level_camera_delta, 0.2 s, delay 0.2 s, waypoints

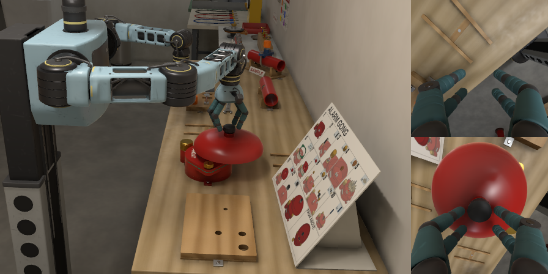R 90 575 1365, 0 100 0, -95 0 -32, 46, tips 18 -31 131, 19 31 131, -19 31 131, -19 -30 131. L -72 613 1696, 0 100 0, -71 0 -70, 44, tips 18 30 131, 19 -30 131, -19 -29 131, -19 30 131. Base. Camera 733, 2 41 91, 100 -4 0

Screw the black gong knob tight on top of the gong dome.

R500500500500500500480t500512500i500488500m500488500r500512500 L500500500500500499501t500501500i500500500m500500500r500500500 B500500500
